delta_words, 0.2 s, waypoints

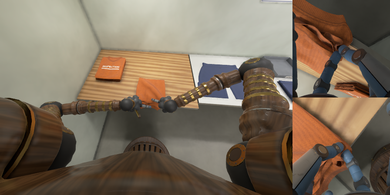R 167 787 389, 7 87 49, -30 49 -82, 0, tips 0 -7 180, 116 0 177, 0 13 179, -116 0 177. L -83 787 395, 14 86 48, -29 50 -81, 0, tips 0 6 181, 123 0 175, 0 -13 181, -116 0 177. Base. Head 5 60. Camera 1629, 0 87 50, 100 0 0

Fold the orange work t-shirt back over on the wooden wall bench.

R left 1 down 1 tipaway 0 open 1t500527481i500500500m500463474r500500500 L down 1 tipaway 0t500472481i507500496m500539470r500500500 B500500500
